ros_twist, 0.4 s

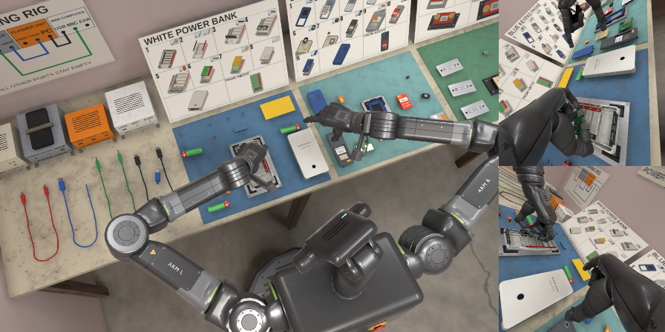R 485 -160 101, 20 17 -97, 74 62 26, 60, tips 15 -4 125, 15 98 126, 6 44 74, -10 40 66, -21 39 60. L 460 56 41, 2 2 -100, -67 74 0, 29, tips 16 -18 106, 16 -79 110, 6 -45 63, -10 -43 56, -22 -42 51. Base. Camera 55 209 1279, 32 -10 -94, -34 -94 -1

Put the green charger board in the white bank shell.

right_twist: {linear: {x: 0.000, y: 0.000, z: 0.000}, angular: {x: 0.00, y: 0.00, z: 0.00}}
right_gripper: {position: 0.060}
right_thumb: {thumb_x: 0.000, thumb_y: 0.000, thumb_z: 0.000}
right_index: {index_x: 0.000, index_y: 0.000, index_z: 0.000}
right_middle: {middle_x: 0.000, middle_y: 0.000, middle_z: 0.000}
right_ring: {ring_x: 0.000, ring_y: 0.000, ring_z: 0.000}
right_little: {little_x: 0.000, little_y: 0.000, little_z: 0.000}
left_twist: {linear: {x: -0.080, y: -0.006, z: -0.005}, angular: {x: 0.01, y: -0.01, z: -1.26}}
left_gripper: {position: 0.014}
left_thumb: {thumb_x: 0.000, thumb_y: 0.000, thumb_z: 0.000}
left_index: {index_x: 0.000, index_y: 0.000, index_z: 0.000}
left_middle: {middle_x: 0.000, middle_y: 0.000, middle_z: 0.000}
left_ring: {ring_x: 0.000, ring_y: 0.000, ring_z: 0.000}
left_little: {little_x: 0.000, little_y: 0.000, little_z: 0.000}
cmd_vel: {linear: {x: 0.000, y: 0.000}, angular: {z: 0.000}}
